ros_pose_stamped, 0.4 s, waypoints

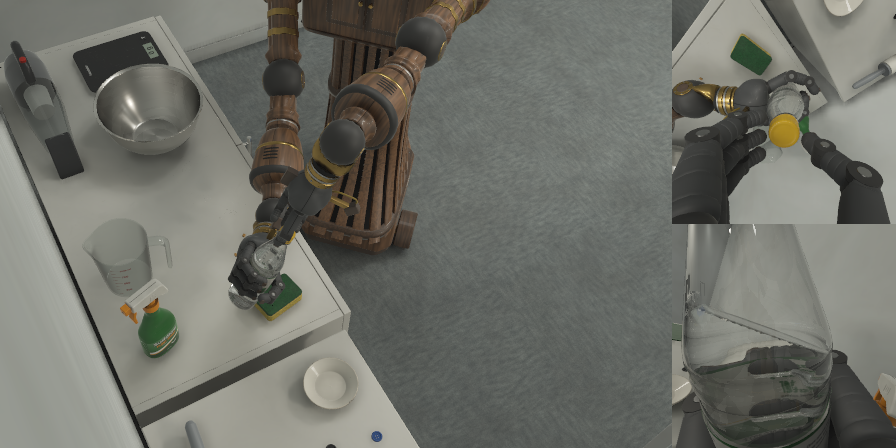R 898 -35 209, 96 11 26, -1 -92 39, 0, tips 0 -30 142, 23 -16 122, 0 -16 122, -23 -16 122. L 812 6 313, 26 -36 -90, 97 6 25, 36, tips 0 28 145, 23 -27 147, 0 -26 147, -23 -26 146. Camera 1575 247 1473, -57 -11 -82, -26 96 6
right_pose: {position: {x: 0.8976, y: -0.0352, z: 0.2091}, orientation: {x: 0.585, y: 0.159, z: 0.786, w: 0.123}}
right_gripper: {position: 0.0000}
right_thumb: {thumb_x: 0.0000, thumb_y: -0.0298, thumb_z: 0.1417}
right_index: {index_x: 0.0230, index_y: -0.0160, index_z: 0.1224}
right_middle: {middle_x: 0.0000, middle_y: -0.0162, middle_z: 0.1222}
right_ring: {ring_x: -0.0230, ring_y: -0.0164, ring_z: 0.1220}
left_pose: {position: {x: 0.8121, y: 0.0060, z: 0.3132}, orientation: {x: 0.684, y: 0.693, z: -0.037, w: 0.224}}
left_gripper: {position: 0.0363}
left_thumb: {thumb_x: 0.0000, thumb_y: 0.0278, thumb_z: 0.1447}
left_index: {index_x: 0.0230, index_y: -0.0267, index_z: 0.1468}
left_middle: {middle_x: 0.0000, middle_y: -0.0262, middle_z: 0.1467}
left_ring: {ring_x: -0.0230, ring_y: -0.0262, ring_z: 0.1464}

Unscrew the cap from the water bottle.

right_pose: {position: {x: 0.8976, y: -0.0351, z: 0.2103}, orientation: {x: 0.587, y: 0.159, z: 0.784, w: 0.123}}
right_thumb: {thumb_x: 0.0000, thumb_y: -0.0245, thumb_z: 0.1412}
right_index: {index_x: 0.0230, index_y: -0.0235, index_z: 0.1131}
right_middle: {middle_x: 0.0000, middle_y: -0.0237, middle_z: 0.1130}
right_ring: {ring_x: -0.0230, ring_y: -0.0239, ring_z: 0.1128}
left_pose: {position: {x: 0.8115, y: 0.0059, z: 0.3138}, orientation: {x: 0.684, y: 0.693, z: -0.038, w: 0.223}}
left_gripper: {position: 0.0068}
left_thumb: {thumb_x: 0.0000, thumb_y: 0.0127, thumb_z: 0.1430}
left_index: {index_x: 0.0230, index_y: -0.0126, index_z: 0.1469}
left_middle: {middle_x: 0.0000, middle_y: -0.0127, middle_z: 0.1457}
left_ring: {ring_x: -0.0230, ring_y: -0.0127, ring_z: 0.1464}
